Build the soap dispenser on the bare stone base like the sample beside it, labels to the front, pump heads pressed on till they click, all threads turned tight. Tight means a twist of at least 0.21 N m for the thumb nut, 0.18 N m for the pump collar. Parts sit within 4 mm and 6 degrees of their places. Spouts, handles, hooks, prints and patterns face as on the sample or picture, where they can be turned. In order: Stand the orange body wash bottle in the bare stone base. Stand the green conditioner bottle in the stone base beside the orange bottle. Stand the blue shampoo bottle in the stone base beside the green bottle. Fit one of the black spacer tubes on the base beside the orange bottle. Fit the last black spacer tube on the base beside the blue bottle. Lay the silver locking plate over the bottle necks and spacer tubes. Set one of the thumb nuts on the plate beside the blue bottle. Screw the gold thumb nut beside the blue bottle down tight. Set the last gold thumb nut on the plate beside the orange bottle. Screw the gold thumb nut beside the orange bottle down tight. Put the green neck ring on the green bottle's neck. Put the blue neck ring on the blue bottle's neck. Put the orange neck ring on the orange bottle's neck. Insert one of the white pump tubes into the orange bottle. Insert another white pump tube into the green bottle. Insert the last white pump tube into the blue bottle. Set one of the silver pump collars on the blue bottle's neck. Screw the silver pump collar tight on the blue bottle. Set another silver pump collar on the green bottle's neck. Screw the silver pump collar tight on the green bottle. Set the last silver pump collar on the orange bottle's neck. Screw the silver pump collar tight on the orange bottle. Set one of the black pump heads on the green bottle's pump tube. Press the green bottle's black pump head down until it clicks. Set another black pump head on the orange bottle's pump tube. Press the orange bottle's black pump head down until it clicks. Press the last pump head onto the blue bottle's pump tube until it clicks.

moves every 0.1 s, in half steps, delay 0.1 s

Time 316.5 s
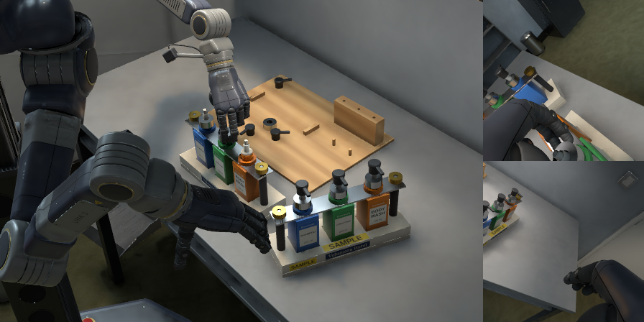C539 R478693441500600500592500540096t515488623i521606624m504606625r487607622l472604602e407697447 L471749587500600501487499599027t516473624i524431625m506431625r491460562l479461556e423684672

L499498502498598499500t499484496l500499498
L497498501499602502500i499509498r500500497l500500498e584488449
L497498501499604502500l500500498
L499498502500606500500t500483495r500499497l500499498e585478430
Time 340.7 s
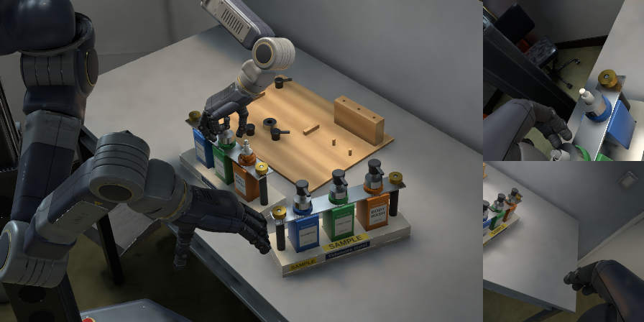C539 R477693441500600500592500540096t515488623i521606624m504606625r487607622l472604602e407698447 L471750586500600500600500501042t516482624i524425625m506425625r490459562l478460556e456677642

Ll500500502
Lr500500502e493518500
Lr500500502e481544499
Lr500500502l501500501e473558496
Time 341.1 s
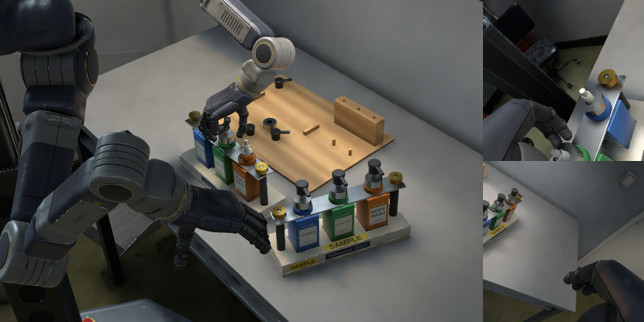C539 R477693441500600500592500540096t515488623i521606624m504606625r487607622l472604602e407698447 L471750586500600500600500501042t515482624i524425625m506425625r490459564l478460558e456679642

Le474556492
Lr500501501l500501501e475554487
Le474554482
Le474550477
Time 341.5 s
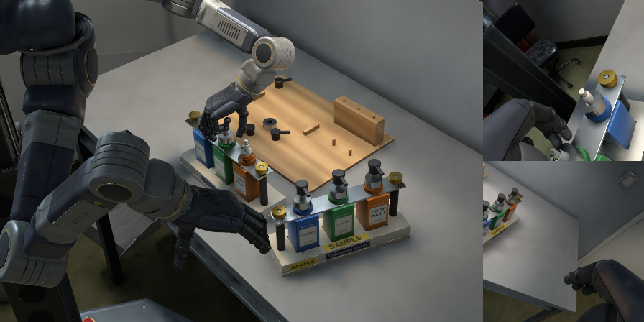C539 R477693441500600500592500540096t515488623i521606624m504606625r487607622l472604602e407698447 L471750586499600500600501501042t515482624i524425625m506425625r490460566l478461560e448694639

Le479538481
hold
hold
L499494502
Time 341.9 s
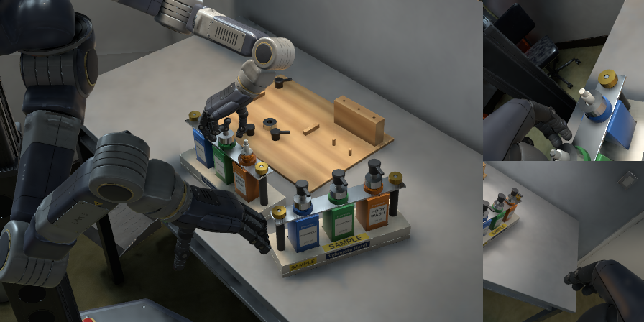C539 R477693441500600500592500540096t515488623i521606624m504606625r487607622l472604602e407698447 L471750586500600500600500501042t515482624i524425625m506425625r490460566l478461560e446699637

L499474502e510480510
L498452503498496499500m500499500e518460523
L503436514500480500500e516450540
L508432527500464500500e507446553
